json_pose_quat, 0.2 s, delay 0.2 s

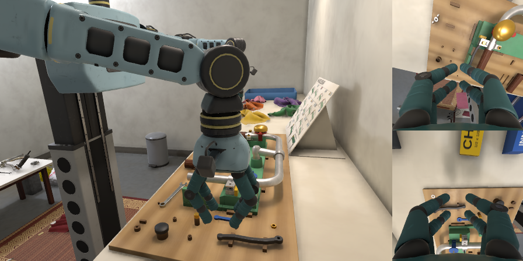R 493 -367 132, -1 0 -100, -100 2 1, 27, tips 19 -21 131, 19 22 131, -19 21 132, -19 -22 131. L 405 365 205, -1 1 -100, 25 -97 -1, 3, tips 19 11 130, 19 -8 128, -19 -9 129, -19 11 129. Base. Camera 568 -707 364, -30 92 -26, 95 30 -6
{"right": {"position": [0.493, -0.367, 0.132], "rotation": [0.001, 0.702, -0.712, -0.003], "gripper": 0.027, "thumb": [0.019, -0.021, 0.131], "index": [0.019, 0.022, 0.131], "middle": [-0.019, 0.021, 0.132], "ring": [-0.019, -0.022, 0.131]}, "left": {"position": [0.405, 0.365, 0.205], "rotation": [0.003, -0.992, -0.126, 0.002], "gripper": 0.003, "thumb": [0.019, 0.011, 0.130], "index": [0.019, -0.008, 0.128], "middle": [-0.019, -0.009, 0.129], "ring": [-0.019, 0.011, 0.129]}, "base": [0.000, 0.000, 0.000]}

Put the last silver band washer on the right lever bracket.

{"right": {"position": [0.492, -0.366, 0.133], "middle": [-0.019, 0.021, 0.131], "ring": [-0.019, -0.021, 0.131]}, "left": {"position": [0.404, 0.366, 0.205], "rotation": [0.002, -0.992, -0.127, 0.002], "gripper": 0.000, "thumb": [0.019, -0.012, 0.116], "index": [0.019, 0.023, 0.105], "middle": [-0.019, 0.023, 0.106], "ring": [-0.019, -0.021, 0.106]}, "base": [0.004, -0.033, 0.001]}
